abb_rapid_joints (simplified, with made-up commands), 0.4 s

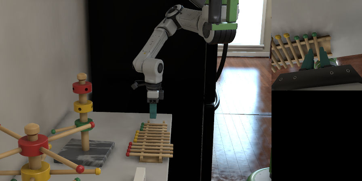R joints 87 96 -128 126 -109 56 62, 556 -171 69, 1 0 -100, -33 -94 0, 22. Torso joints 450. Base. Camera 1017 1441 671, -22 -93 -28, -97 23 -1
MoveAbsJ [87.4,96.2,-128.0,125.7,-109.2,55.8,61.7], v10, fine, tool0;
g_MoveTo 21.6;
Set_torso [450.0];
Set_base [0.0,0.0,0.0];

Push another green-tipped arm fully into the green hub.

MoveAbsJ [86.9,94.4,-129.2,124.3,-111.0,55.5,62.0], v40, fine, tool0;
Set_base [0.2,0.1,0.0];
